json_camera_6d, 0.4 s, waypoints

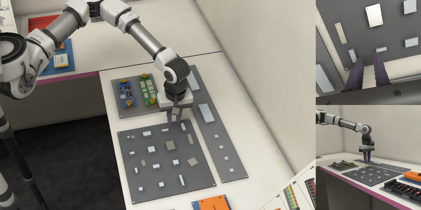R 55 50 1279, 0 69 73, -98 15 -15, 20. Base. Camera 1018, 0 -69 -73
{"arm": {"position": [0.055, 0.050, 1.279], "rotation": [0.215, 0.710, -0.670, -0.977, 0.154, -0.151], "gripper": 0.020}, "base": [0.000, 0.000, 0.000]}

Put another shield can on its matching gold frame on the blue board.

{"arm": {"position": [0.110, 0.094, 1.263], "rotation": [0.214, 0.710, -0.671, -0.977, 0.157, -0.145], "gripper": 0.020}, "base": [0.000, 0.000, 0.000]}
